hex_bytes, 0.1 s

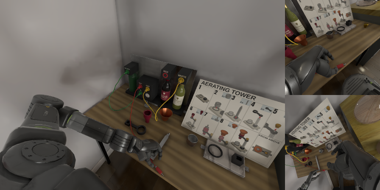R 467 313 131, -79 42 45, 59 72 37, 17, tips 15 24 125, 15 70 125, 6 43 74, -10 41 66, -22 39 60. L 61 590 228, 28 90 -34, -76 0 -65, 18, tips 15 -24 124, 15 -69 125, 6 -43 74, -10 -40 66, -21 -39 59. Base. Head 34 40. Camera 1475, 0 64 77, 100 0 0

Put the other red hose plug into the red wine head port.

800800800800800800D298008008008008008008008008008008008008008008007FA807808800800800D1A800800800800800800800800800800800800800800800800800800800800
